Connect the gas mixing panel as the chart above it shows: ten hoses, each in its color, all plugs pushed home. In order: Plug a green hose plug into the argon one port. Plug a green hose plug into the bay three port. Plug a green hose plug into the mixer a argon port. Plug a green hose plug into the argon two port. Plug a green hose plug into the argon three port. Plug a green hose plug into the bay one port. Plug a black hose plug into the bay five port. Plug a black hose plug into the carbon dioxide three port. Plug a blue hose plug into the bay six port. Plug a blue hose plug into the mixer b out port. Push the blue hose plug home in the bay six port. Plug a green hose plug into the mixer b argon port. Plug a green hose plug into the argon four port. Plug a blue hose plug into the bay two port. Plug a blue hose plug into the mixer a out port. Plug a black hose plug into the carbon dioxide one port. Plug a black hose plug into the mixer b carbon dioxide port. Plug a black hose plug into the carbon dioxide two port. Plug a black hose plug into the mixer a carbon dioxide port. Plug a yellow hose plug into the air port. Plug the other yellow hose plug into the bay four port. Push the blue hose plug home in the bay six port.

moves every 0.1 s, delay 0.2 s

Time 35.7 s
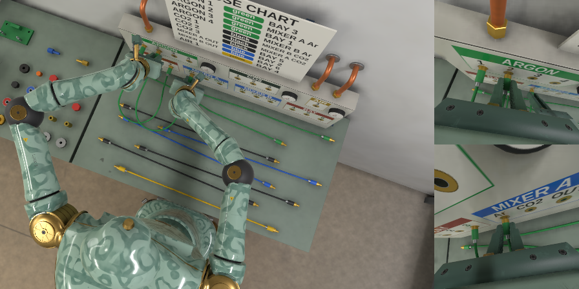C581 R479794352503575566590526466015e519736259 L455765362523577560593500464015e375715299

L503499510
R503499504 L501499504
R501499498 L499499498
R501499497 L499499497
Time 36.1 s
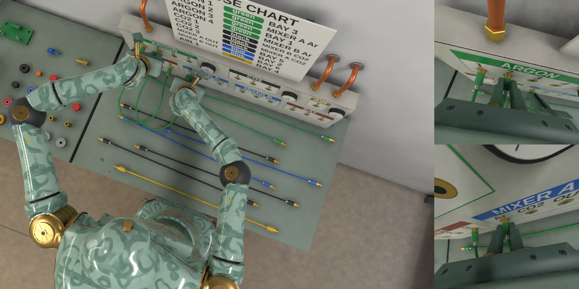C581 R480794353503576565590526466015e517737260 L455766363523577559593500464015e377715300

hold
hold
R502499498500501500513 L500498498500500500513
hold
